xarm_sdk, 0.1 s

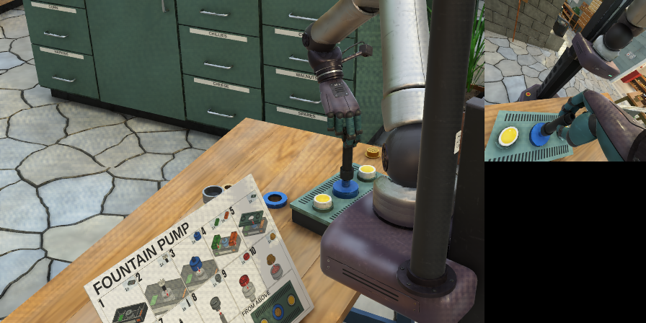R 379 -244 197, -4 0 -100, -87 50 4, 13, tips 15 33 124, 23 62 126, 5 61 125, -9 35 65, -19 36 58. Base. Camera -495 982 1017, 61 -61 -50, -73 -68 -4
arm.set_servo_cartesian([379.1, -244.3, 197.2, 177.9, -1.3, -119.7])
arm.set_gripper_position(119)
arm.move_thumb(15.4, 32.9, 124.0)
arm.move_index(23.4, 61.9, 125.6)
arm.move_middle(5.2, 60.9, 124.7)
arm.move_ring(-9.5, 35.2, 64.7)
arm.move_little(-19.4, 36.0, 58.2)
base.move(0.0, 0.0, 0.0)

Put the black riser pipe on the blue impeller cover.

arm.set_servo_cartesian([382.1, -245.5, 192.2, 178.0, -1.8, -100.6])
arm.set_gripper_position(0)
arm.move_thumb(18.1, 61.9, 112.0)
arm.move_index(20.8, 45.1, 119.5)
arm.move_middle(5.8, 46.7, 117.9)
arm.move_ring(-9.8, 34.7, 64.4)
arm.move_little(-18.4, 36.3, 58.4)
